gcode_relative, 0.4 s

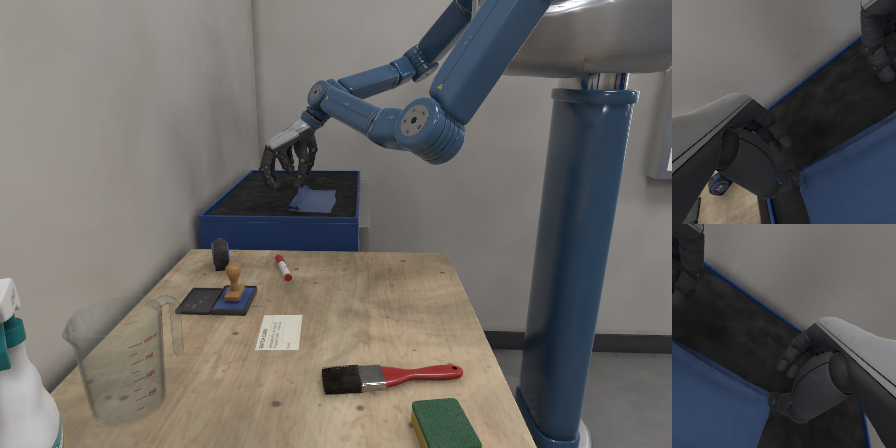R 687 -312 144, 0 0 -100, 100 -4 0, 38, tips 21 36 177, 30 96 178, 6 96 178, -18 97 173, -39 100 155. L 692 -90 145, 0 0 -100, -100 4 0, 38, tips 21 -37 177, 30 -96 178, 5 -96 178, -18 -97 173, -39 -100 155. Camera 465 1321 462, 5 -95 -30, -100 -6 0

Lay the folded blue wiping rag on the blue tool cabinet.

T1 G91 G1 X-22.5 Y0.7 Z29.5 A0.0 B0.0 C0.0 S37.8
T2 G91 G1 X-22.5 Y1.6 Z29.9 A0.0 B0.0 C0.0 S38.2
